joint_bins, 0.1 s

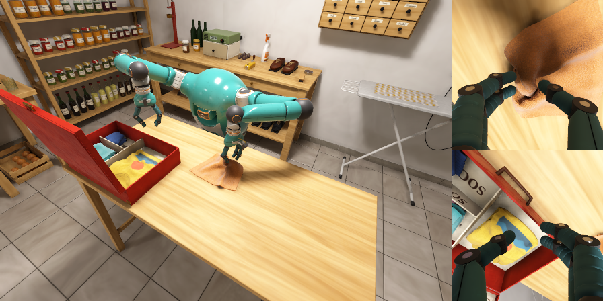R joints 144 55 -82 91 115 -93 -71, 510 -57 177, 4 6 -100, -76 65 1, 35, tips 0 -27 145, 12 26 146, -12 26 147. L joints 119 105 -77 129 -72 89 32, 394 319 59, -1 0 -100, 95 -32 -1, 31, tips 0 24 146, 12 -24 147, -12 -24 147. Torso joints 327. Base. Camera 1071 651 714, -69 -37 -63, -51 86 5

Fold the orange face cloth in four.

128 128 128 128 128 128 128 71 128 128 128 128 128 128 128 128 128 129 127 130 118 129 131 131 61 128 128 128 128 128 128 128 128 128 128 128 128 128
